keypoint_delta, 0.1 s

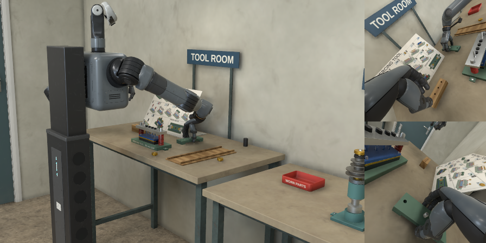R 50 572 2302, -2 100 3, -57 -3 82, 49, tips 16 13 124, 26 79 125, 6 77 125, -13 40 67. L -325 377 2483, 0 100 0, -98 0 -21, 18, tips 17 -29 124, 25 -64 125, 6 -64 125, -13 -40 67. Base. Camera 1393, 0 20 98, 100 -1 0

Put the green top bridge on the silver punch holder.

R500500500498500504503500497t501500500i500497500m500497499r500500500 L500500500504500501496500499t500501500i500500500m500500500r500500500 B500500500
